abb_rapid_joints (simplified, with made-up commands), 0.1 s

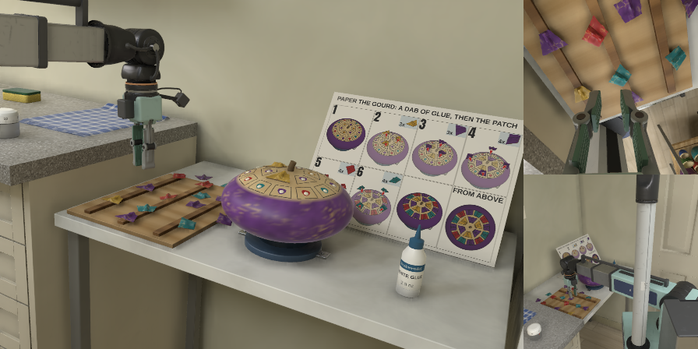R joints -52 88 102 96 -3 -88 10, 469 508 916, 5 -3 -100, 66 -75 6, 24. Torso joints 673. Base. Camera 683 -514 1215, 3 96 -29, 100 -1 8
MoveAbsJ [-51.7,88.3,101.8,95.5,-3.4,-87.8,10.4], v10, fine, tool0;
g_MoveTo 24.0;
Set_torso [673.2];
Set_base [0.0,0.0,0.0];

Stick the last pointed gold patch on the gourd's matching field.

MoveAbsJ [-55.1,86.2,90.8,84.6,-0.5,-85.6,-3.7], v500, fine, tool0;
Set_base [-0.1,0.1,0.0];
